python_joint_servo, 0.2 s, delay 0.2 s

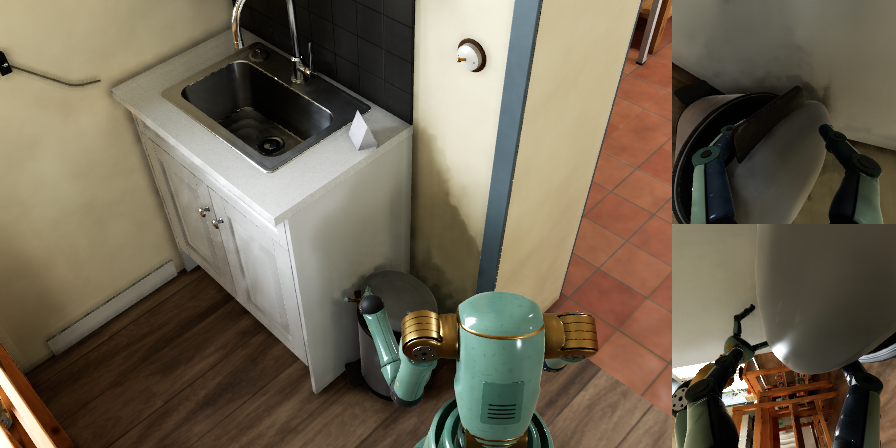R joints 44 8 -78 75 -107 -16 -42, 405 183 422, 53 84 -9, -11 -4 -99, 67, tips 0 -39 97, 0 39 97. L joints 19 5 23 110 12 -65 151, 476 320 450, 69 16 -70, 72 -21 66, 53, tips 0 34 96, 0 -30 97. Torso joints 22. Camera -797 248 2115, 69 7 -72, 4 -100 -6
right.servo_j([0.767, 0.134, -1.359, 1.310, -1.860, -0.276, -0.741])
right.gripper.move(0.067)
right.move_thumb(0.000, -0.039, 0.097)
right.move_index(0.000, 0.039, 0.097)
left.servo_j([0.340, 0.089, 0.397, 1.920, 0.203, -1.129, 2.628])
left.gripper.move(0.053)
left.move_thumb(0.000, 0.034, 0.096)
left.move_index(0.000, -0.030, 0.097)
torso.move(0.022)

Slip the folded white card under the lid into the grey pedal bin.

right.servo_j([0.757, 0.144, -1.337, 1.337, -1.846, -0.245, -0.777])
right.gripper.move(0.066)
right.move_index(0.000, 0.038, 0.097)
left.servo_j([0.222, 0.169, 0.437, 2.084, 0.342, -1.222, 2.598])
left.gripper.move(0.050)
left.move_thumb(0.000, 0.031, 0.096)
